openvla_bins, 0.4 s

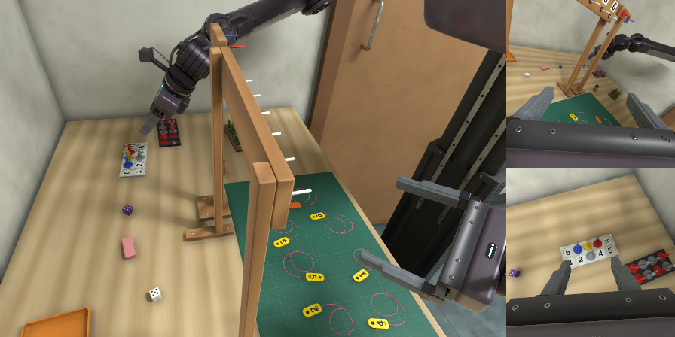R -254 -116 759, -65 54 53, 3 -68 73, 60. L 179 69 407, -77 -31 55, 55 -76 34, 110. Base. Camera 540, 6 -77 -64

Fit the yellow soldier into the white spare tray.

done
